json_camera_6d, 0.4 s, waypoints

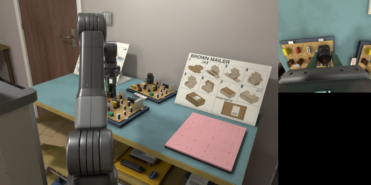R -157 -26 1252, -3 91 41, 60 -31 74, 42. Base. Camera 568, 3 -91 -41
{"arm": {"position": [-0.157, -0.026, 1.252], "rotation": [-0.800, -0.268, 0.537, 0.599, -0.306, 0.740], "gripper": 0.042}, "base": [0.000, 0.000, 0.000]}

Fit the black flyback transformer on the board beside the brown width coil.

{"arm": {"position": [-0.155, -0.029, 1.249], "rotation": [-0.799, -0.266, 0.539, 0.600, -0.303, 0.740], "gripper": 0.049}, "base": [0.000, 0.000, 0.000]}
